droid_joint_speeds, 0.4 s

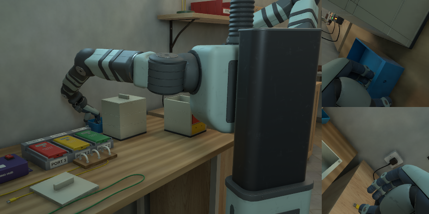R joints 157 31 28 122 22 1 -32, 509 -147 228, 15 5 -99, 91 39 15, 19, tips 13 23 104, 18 55 105, 3 55 105, -10 55 102. L joints 101 40 29 49 -2 -53 -105, 613 368 19, 14 7 -99, -34 94 2, 19, tips 13 -23 104, 18 -56 105, 3 -55 105, -10 -55 102. Torso joints 678. Base. Camera -662 478 399, 92 -31 -23, -32 -95 0

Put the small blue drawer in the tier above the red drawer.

[0.00, 0.00, 0.00, 0.00, 0.00, 0.00, 0.00, 0.76, 0.000, 0.000, 0.000, 0.000, 0.000, 0.000, 0.000, 0.000, 0.000, 0.000, 0.000, 0.000, 0.00, 0.00, 0.00, 0.00, 0.00, 0.00, 0.00, 0.92, 0.000, -0.007, 0.000, 0.000, 0.011, 0.000, 0.000, 0.015, 0.000, 0.000, 0.014, 0.000, 0.000, 0.000, 0.000, 0.000]
